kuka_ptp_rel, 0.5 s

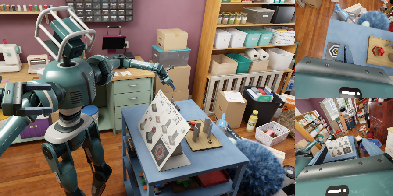R joints 23 65 48 115 -55 87 3, 311 -343 555, 60 78 -17, 76 -62 -17, 110. L joints 120 113 -119 106 -128 62 46, 357 655 188, 46 44 -77, 69 -72 0, 3. Torso joints 488. Base. Camera 895 -743 927, -41 77 -49, 87 49 4

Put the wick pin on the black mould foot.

R: PTP_REL {A1 -0.15, A2 -0.35, A3 0.25, A4 0.22, A5 -0.12, A6 0.18, A7 0.03}
L: PTP_REL {A1 0.25, A2 1.26, A3 -3.38, A4 -1.16, A5 -2.57, A6 -2.99, A7 1.69}
L: GRIP(0.0)
SET_torso({t1 1.6})
